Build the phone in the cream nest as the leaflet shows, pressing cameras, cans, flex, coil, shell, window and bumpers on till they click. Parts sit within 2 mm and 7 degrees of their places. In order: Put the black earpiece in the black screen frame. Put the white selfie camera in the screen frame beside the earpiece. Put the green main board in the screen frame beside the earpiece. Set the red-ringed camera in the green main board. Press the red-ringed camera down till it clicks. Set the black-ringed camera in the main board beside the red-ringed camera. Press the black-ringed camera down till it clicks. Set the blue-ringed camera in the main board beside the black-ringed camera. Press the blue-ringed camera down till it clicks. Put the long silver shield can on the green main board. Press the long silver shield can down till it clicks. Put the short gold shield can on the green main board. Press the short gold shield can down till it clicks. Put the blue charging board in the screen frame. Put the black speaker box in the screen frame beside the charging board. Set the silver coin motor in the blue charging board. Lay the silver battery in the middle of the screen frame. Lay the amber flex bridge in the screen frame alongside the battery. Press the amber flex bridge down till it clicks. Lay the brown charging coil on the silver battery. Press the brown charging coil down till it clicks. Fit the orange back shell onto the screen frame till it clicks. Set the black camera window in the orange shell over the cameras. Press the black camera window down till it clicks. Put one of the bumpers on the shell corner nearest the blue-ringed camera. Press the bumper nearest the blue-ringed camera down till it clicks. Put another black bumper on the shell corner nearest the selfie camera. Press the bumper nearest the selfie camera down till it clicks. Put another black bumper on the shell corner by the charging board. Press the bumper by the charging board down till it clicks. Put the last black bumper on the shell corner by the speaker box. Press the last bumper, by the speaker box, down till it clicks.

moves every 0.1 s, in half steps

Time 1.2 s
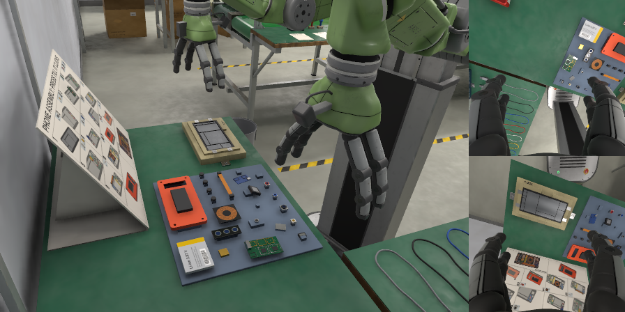C533 R482578465500600500563500422126t518426647i518574647m482574647r482426647e542543504 L537572353500600500437500578126t518574647i518426647m482426647r482574647e591526406

R503498501 L503498501
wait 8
L503500501500498500500t500499500i500501500m500501500r500499500
L513502494498486501500t500494500i500506500m500506500r500494500
L524504485499474503500t500488500i500512500m500512500r500488500
L535506479497466503500t500489500i500511500m500511500r500489500
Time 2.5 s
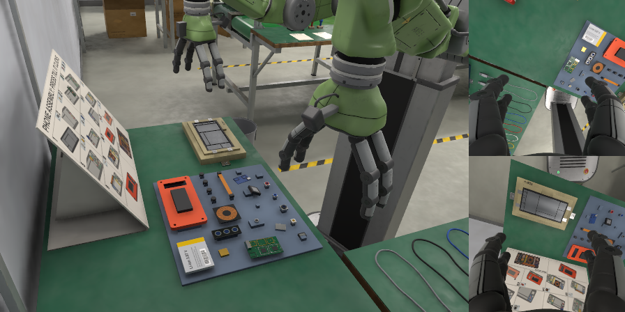C533 R481578465500600500563500422126t518426647i518574647m482574647r482426647e542543504 L539573351499600499430500572118t518567647i518433647m482433647r482567647e592528406

L538506476497464503500t500491500i500511500m500511500r500489500
L541506477496462501500t500494500i500511500m500511500r500489500
L543506477496462501500t500495500i500511500m500511500r500489500
R501500502 L543506479496462501500t500495500i500511500m500511500r500489500
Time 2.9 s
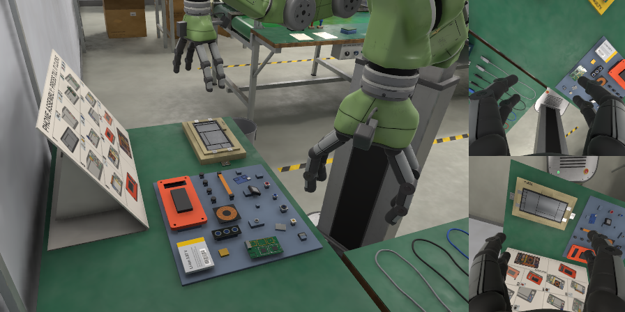C533 R482578465500600500563500422126t518426647i518574647m482574647r482426647e542543504 L547574346498600497414500550093t518557647i518447647m482447647r482553647e596531405

L545506478496462501500t500493500i500511497m500511497r500489497
L548506479496462501500t500492499i500511492m500511492r500489492
L550506480498464501500t500492499i500512486m500512486r500488486
L553506482498462501500t500491496i500512487m500512487r500488487
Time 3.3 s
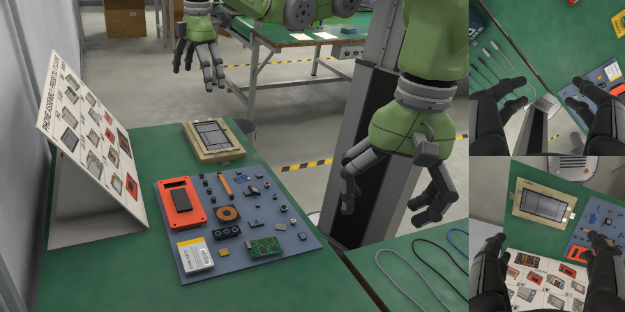C533 R482578465500600500563500422126t518426647i518574647m482574647r482426647e542543504 L557576341498600494403500525068t518547646i518463639m482463639r482537639e601535405

L555506483496462499500t500491493i500511492m500511492r500489492
L556508485496462499500t500491490i500511497m500511497r500489497
L559508486496462499500t500488488i500510499m500510499r500490499
L562506489496462499500t500490492i500511500m500511500r500489500
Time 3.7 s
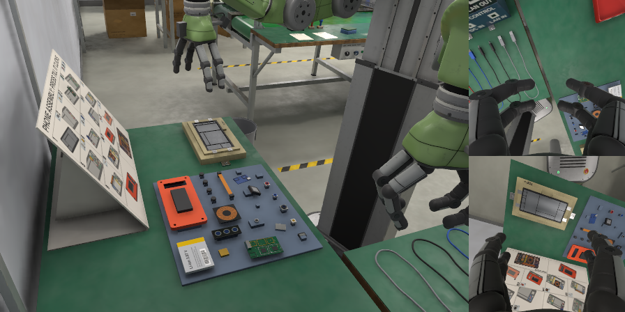C533 R482578465500600500563500422126t518426647i518574647m482574647r482426647e542543504 L569578337500600491400500498041t518534635i518477631m482477631r482523631e606538407

L562506491497464499500t500492496i500505500m500505500r500495500
L565506492497464499500t500494499i500504500m500504500r500496500
L568506493497462499500t500495500
L569506497495462498500t500493500
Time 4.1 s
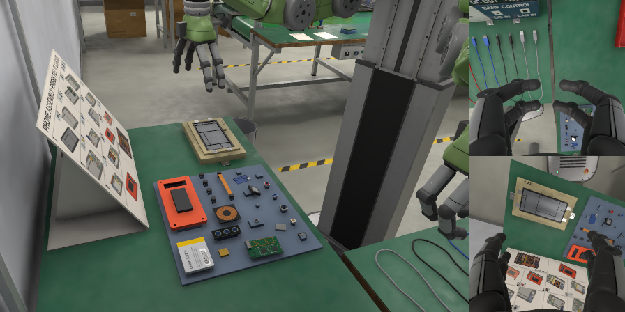C533 R482578465500600500563500422126t518426647i518574647m482574647r482426647e542543504 L582579335503599489404499471025t518524631i518483631m482483631r482517631e611541409

L570506501497462497500t500493500
L572506505497462497500t500494499
L572506507497462497500t500496498i500507497m500507497r500493497
L571506509497462497500t500499500i500501500m500501500r500499500
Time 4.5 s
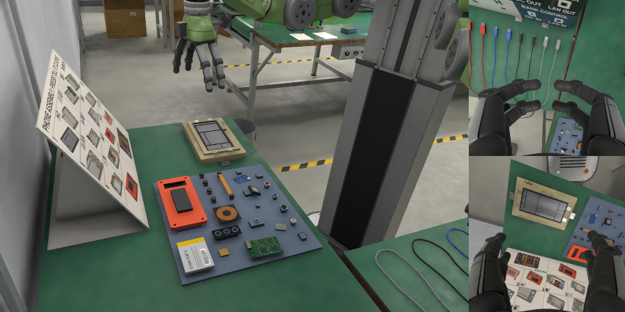C533 R482578465500600500563500422126t518426647i518574647m482574647r482426647e542543504 L597581336507599488416499446016t518517630i518485630m482485630r482515630e616544412

Re497498499 L572506511497462497500i500499500m500499500r500501500e519520512
Re499496498 L568506514499464496500i500497501m500497501r500503501e517520513
L562508514499468496500
L551504514499474498500
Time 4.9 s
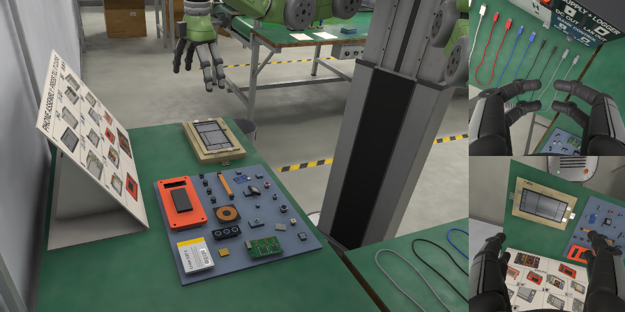C533 R482578465500600500563500422126t518426647i518574647m482574647r482426647e542543504 L611582338512599488432499426016t518517631i518484630m482484630r482516630e620548415

L540504511499480498500
L522500507499488498500
hold
hold
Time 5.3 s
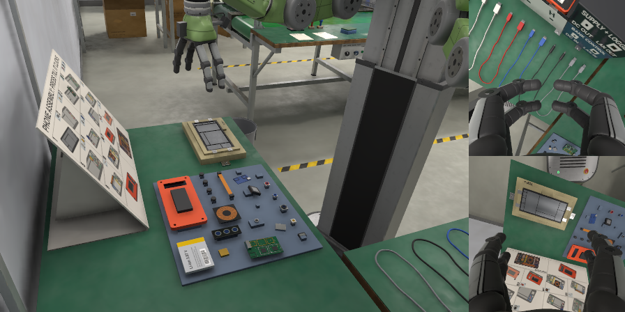C533 R482578465500600500563500422126t518426647i518574647m482574647r482426647e542543504 L616583340514598489440500420016t518517631i518484630m482484630r482516630e622549417

hold
hold
hold
L503498503
hold
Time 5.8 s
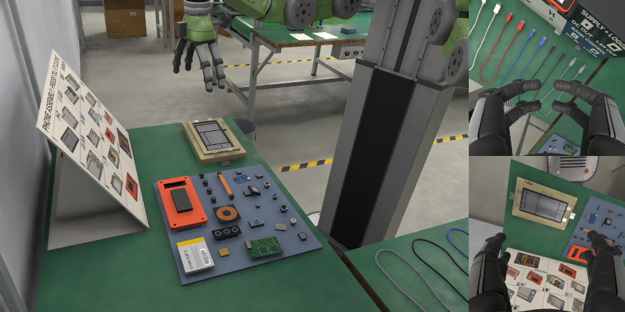C533 R482578465500600500563500422126t518426647i518574647m482574647r482426647e542543504 L616583340514598489440500420016t518517631i518484630m482484630r482516630e622548417

L501498504
hold
hold
B500500499
B500500493
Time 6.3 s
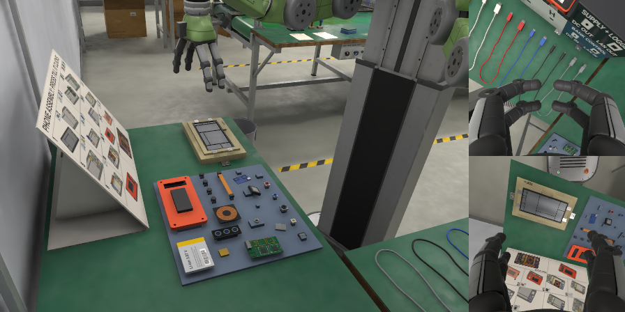C533 R482578465500600500563500422126t518426647i518574647m482574647r482426647e542543504 L616583340514598489440500420016t518517631i518484630m482484630r482516630e622548417

B499499480
B499498466
B498497452
B498497441
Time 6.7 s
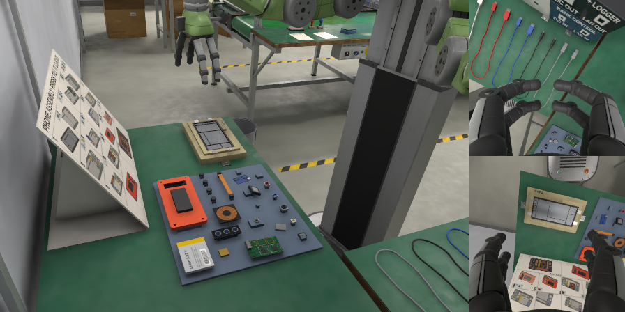C533 R479578480500600500554500416126t518426647i518574647m482574647r482426647e544543511 L599583341512599488431500427016t518517631i518484630m482484630r482516630e615548417

B497497432
B497496426
B497496423
B497496423
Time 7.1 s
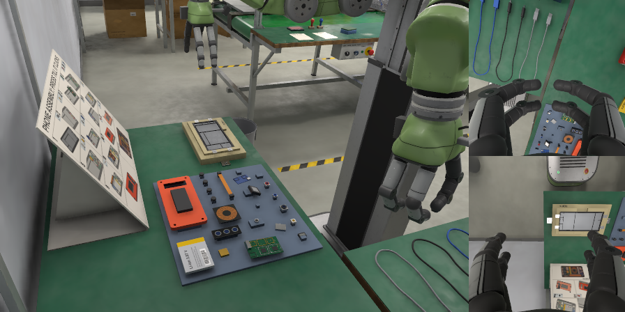C533 R480578511500600500535500406126t518426647i518574647m482574647r482426647e549543527 L567583349510598486417500444016t518517631i518484630m482484630r482516630e599548420

B497496425
B497496431
B497497441
B498498452
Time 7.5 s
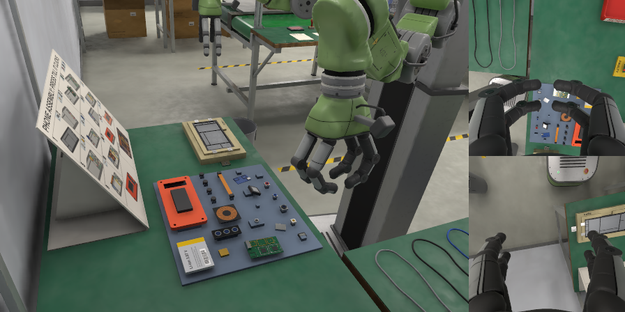C533 R486578537500600500516500401126t518426647i518574647m482574647r482426647e557543540 L541582362507598484408500460016t518517631i518484630m482484630r482516630e585548426

B499498465
B499499479
hold
hold
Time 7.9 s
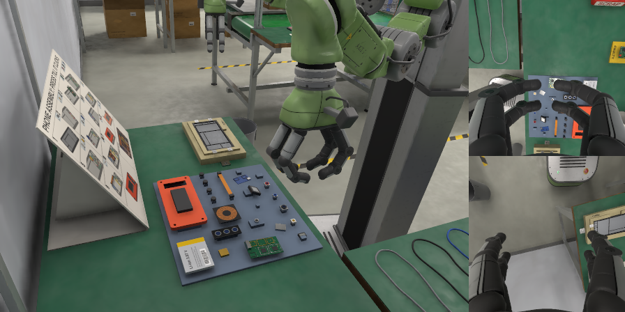C533 R488578544500600500511500401126t518426647i518574647m482574647r482426647e561543544 L535582366506598484406500465016t518517631i518484630m482484630r482516630e581548428

hold
hold
L503498501
hold
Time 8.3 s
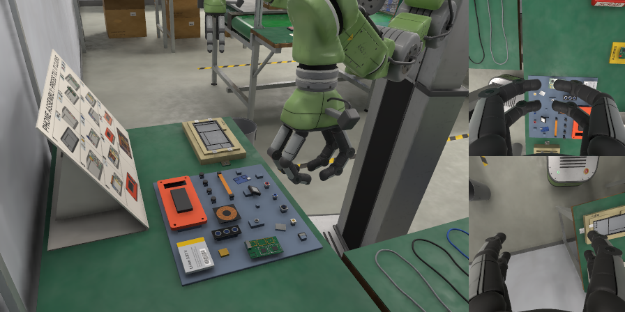C533 R488578544500600500511500401126t518426647i518574647m482574647r482426647e561543544 L535583366506598484406500465016t518517631i518484630m482484630r482516630e581548428

hold
hold
L506510504
L509522507
L511540513
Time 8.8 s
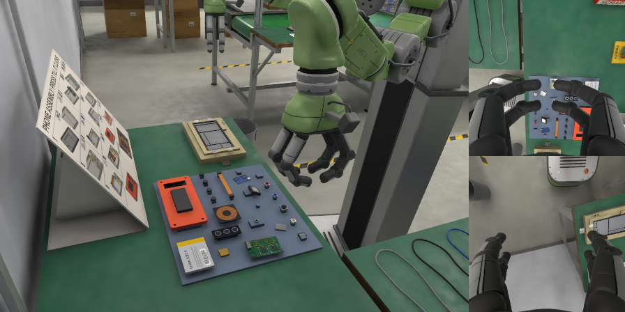C533 R488578544500600500511500401126t518426647i518574647m482574647r482426647e561543544 L536585367506598484406500465016t518517631i518484630m482484630r482516630e582550429

L512554517
L518572521500502500500
L521584522
L521592524
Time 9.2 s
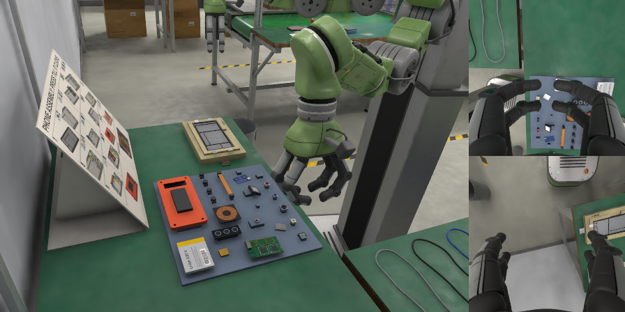C533 R488578544500600500511500401126t518426647i518574647m482574647r482426647e561543544 L538597370506598484406500466017t518517631i518484630m482484630r482516630e586559434

L519594525500502500500
L519588525
L518578521
L514564516
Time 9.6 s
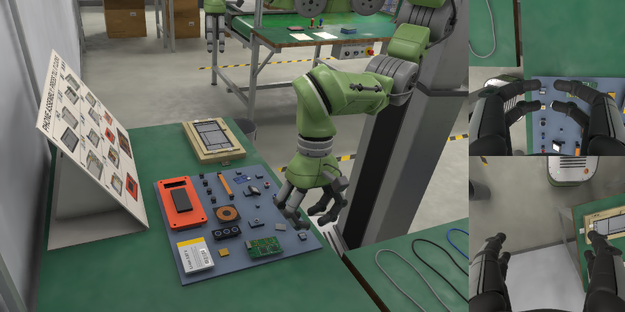C533 R488578544500600500511500401126t518426647i518574647m482574647r482426647e560543544 L542618375506599484406501466017t518517631i518484630m482484630r482516630e592567440

L513552512
L510538509
L507526508
L504512505
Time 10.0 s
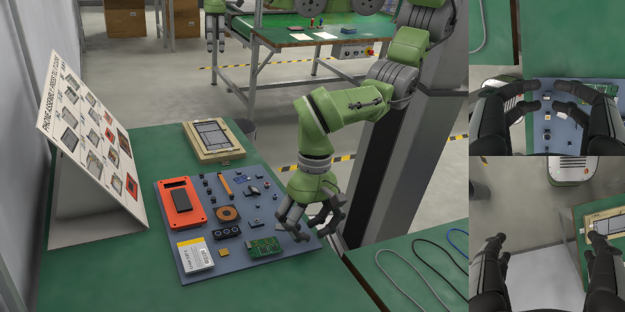C533 R488578544500600500511500401126t518426647i518574647m482574647r482426647e560543544 L544626377506599484406500466017t518517631i518484630m482484630r482516630e594570442

hold
hold
L500508500
L499516498
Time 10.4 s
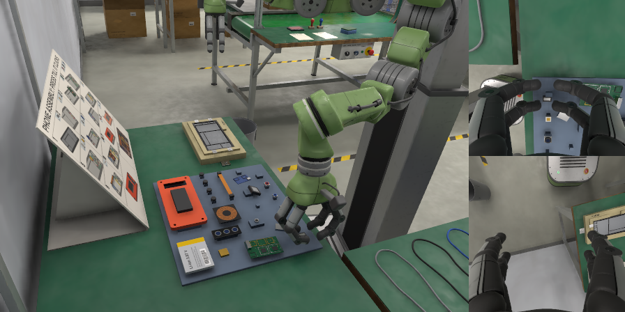C533 R488578544500600500511500401126t518426647i518574647m482574647r482426647e560543544 L544628377506599484406500466017t518517631i518484630m482484630r482516630e594570442

L499518498
L500512500
L503506501
hold
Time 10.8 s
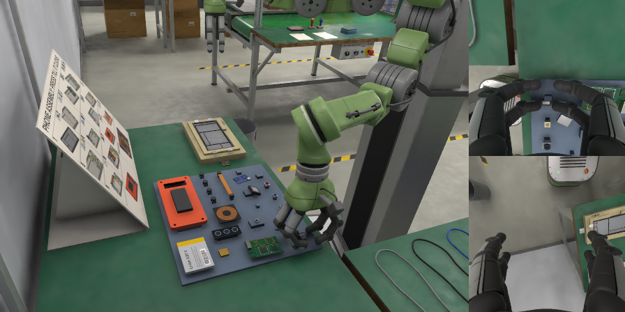C533 R488578544500600500511500401126t518426647i518574647m482574647r482426647e560543544 L543631377506599484406500466017t518517631i518484630m482484630r482516630e594571442

L503500501
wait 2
Lt500494499i500505500m500505500r500495500
hold
Lt500499500i500501500m500501500r500499500
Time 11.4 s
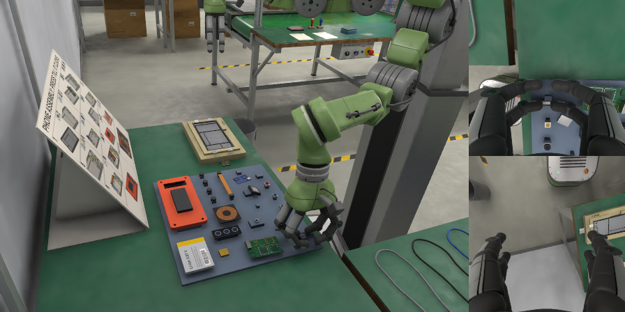C533 R488578544500600500511500401126t518426647i518574647m482574647r482426647e560543544 L543631377506598484406500466009t518512630i518487630m482487631r482513631e594571442

Lt500500499i500501499m500501499r500499499
hold
Lm500502499r500498499
Lt500499500
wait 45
L501488502
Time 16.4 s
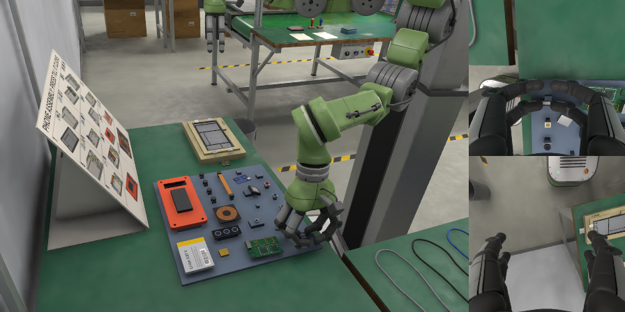C533 R488578544500600500511500401126t518426647i518574647m482574647r482426647e560543544 L543631377506599484406500466007t518511629i518488630m482487630r482513630e594571442

L493476505
L476470515498502501500
L456470526
L435472539499500498500
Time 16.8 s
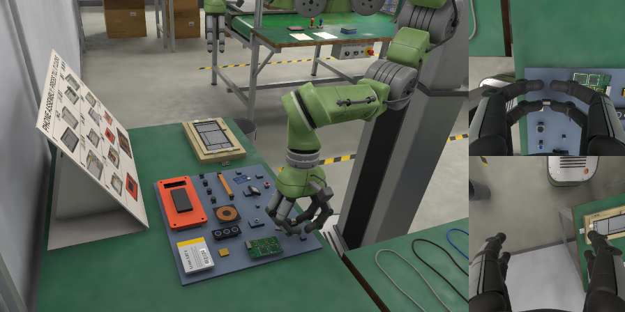C533 R488578544500600500511500401126t518426647i518574647m482574647r482426647e560543544 L537625381506598483406500467007t518511629i518488630m482487630r482513630e593570442

L420476549499500496500
L414480557499500496500
L415484566499500498500
L419486571499500498500
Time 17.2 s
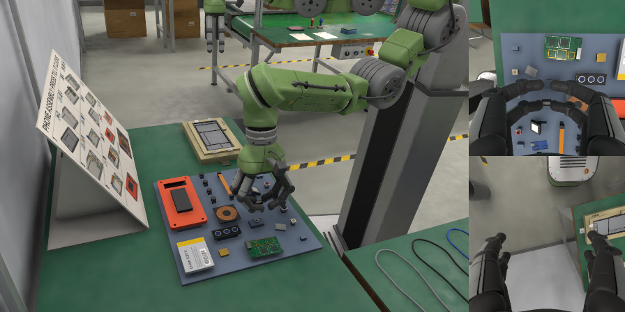C533 R488578544500600500511500401126t518426647i518574647m482574647r482426647e560543544 L521621391509598481406502467007t518511629i518488630m482487630r482513630e584568439

L423488576499500498500
L426488579
L430490584500500500500
L435492588499500498500
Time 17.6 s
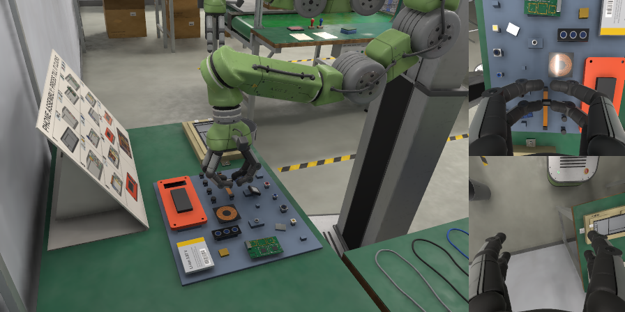C533 R488578544500600500511500401126t518426647i518574647m482574647r482426647e561543544 L503619410511597480406504467007t518511629i518488630m482487630r482513630e573566439

L440492591
L446492595500500500500
L453494597499500498500
L459494601
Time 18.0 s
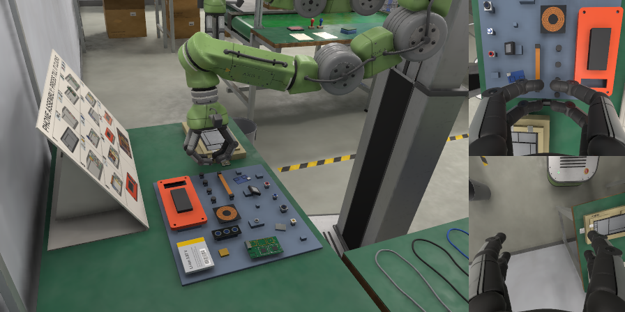C533 R488578544500600500511500401126t518426647i518574647m482574647r482426647e561543544 L492618429513597479406505467007t518511629i518488630m482487630r482513630e562563444

L464494604501500497500
L471496605
L477496605499500498500
L484498607499500498500
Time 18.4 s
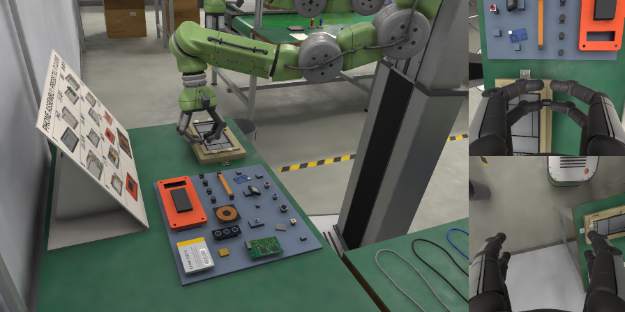C533 R488578544500600500511500401126t518426647i518574647m482574647r482426647e561543544 L486618451515596478406507467007t518511629i518488630m482487630r482513630e554560452

L491498607499500498500
L500500608499500498500
L505502606499500498500
L511506600499500498500
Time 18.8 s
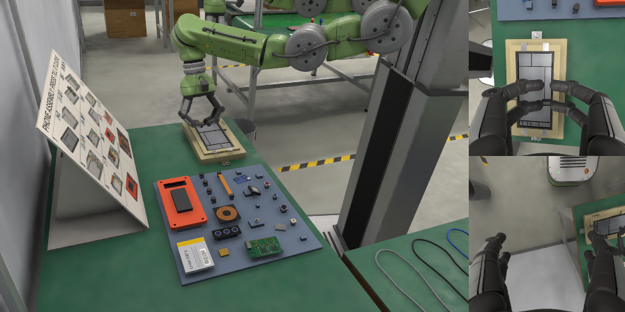C533 R488578544500600500511500401126t518426647i518574647m482574647r482426647e561543544 L485618474517596476406508466007t518511629i518488630m482487630r482513630e548557462

L514510590501498497500
L513512574501500497500
L511516556499500498500
L508518535
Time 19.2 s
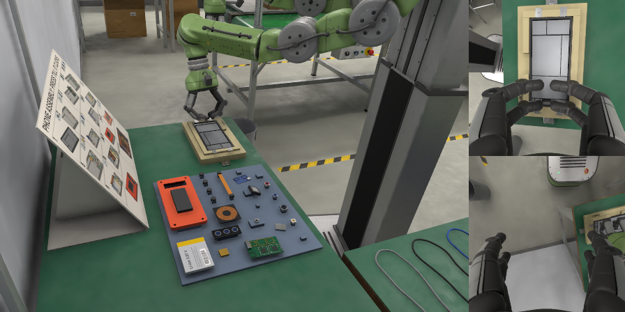C533 R488578544500600500511500401126t518426647i518574647m482574647r482426647e561543544 L487621487519595475406510466007t518511629i518488630m482487630r482513630e545555471

L507518519
hold
L502502499
hold
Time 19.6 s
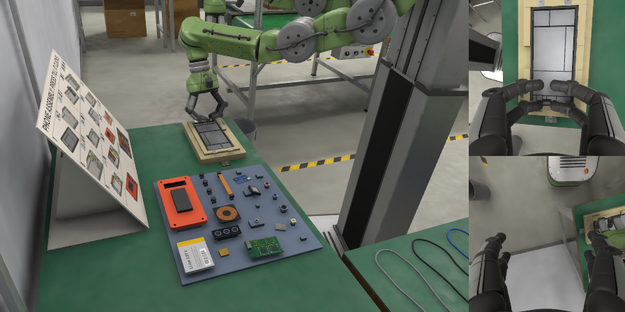C533 R488578544500600500511500401126t518426647i518574647m482574647r482426647e561543544 L487623490519595475407510466007t518511629i518488630m482487630r482513630e545555472

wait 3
L503498497
hold
hold
L501498497
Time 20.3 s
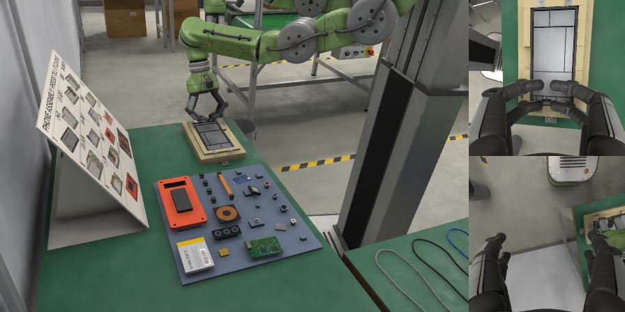C533 R488578544500600500511500401126t518426647i518574647m482574647r482426647e561543544 L487623490519595476407510466007t518511629i518488630m482487630r482513630e545555472

hold
hold
L498504494500498500500
L494508494
L494508494499498498500
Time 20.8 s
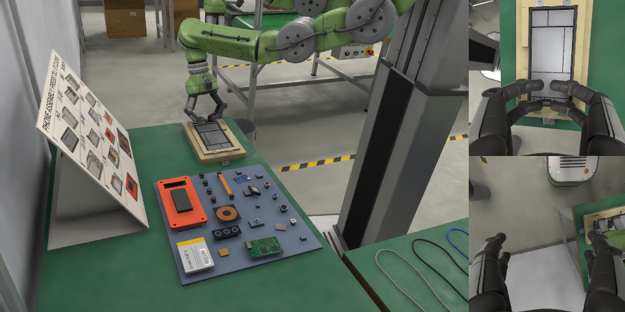C533 R488578544500600500511500401126t518426647i518574647m482574647r482426647e561543544 L487624489519595476407510465007t518511629i518488630m482487630r482513630e544555472

L499506496
hold
L502500499
L500498500
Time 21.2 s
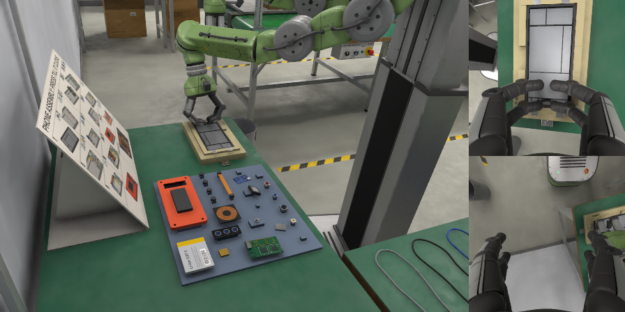C533 R488578544500600500511500401126t518426647i518574647m482574647r482426647e561543544 L486625489520595475407511465007t518511629i518488630m482487630r482513630e543554472

L498498501501500502500
L499502498505500509500
L503504497510502518500
L507502495511502519500
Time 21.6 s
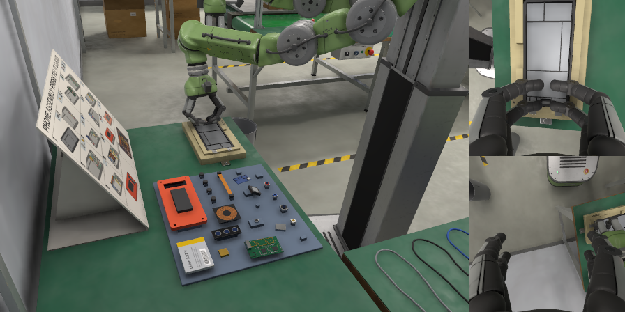C533 R488579544500600500511500401126t518426647i518574647m482574647r482426647e561543544 L485626489516596478407508465007t518511629i518488630m482486631r482512630e547558470

L507502495510500518500
L505500496506500511500
hold
L502500499
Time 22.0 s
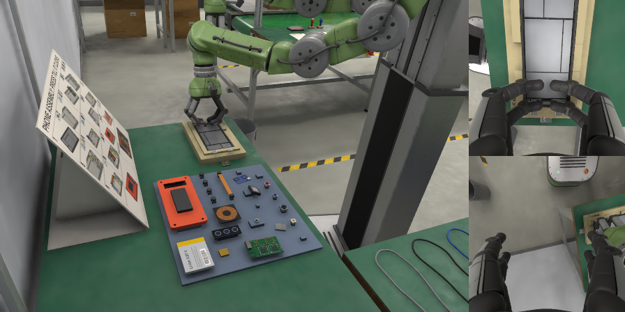C533 R488578544500600500511500401126t518426647i518574647m482574647r482426647e561543544 L486626489506598483406500466007t518511629i518488630m482487631r482513630e552562467

hold
hold
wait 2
Lt500501500m500501499r500499499
Lt500503501i500498501m500499500r500501500
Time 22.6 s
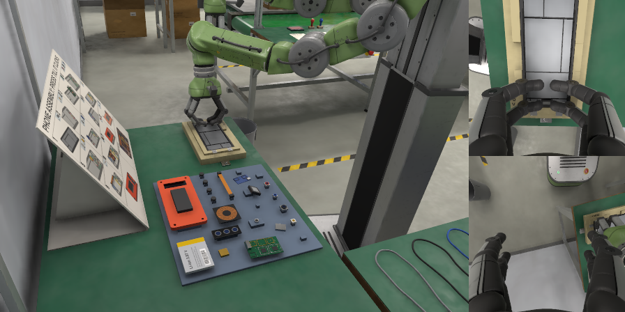C533 R488578544500600500511500401126t518426647i518574647m482574647r482426647e561543544 L486626489506598483406500466007t518511629i518488630m482487631r482513630e552562467

Lt500504501i500497501m500498500r500502500
Li500497501
hold
hold
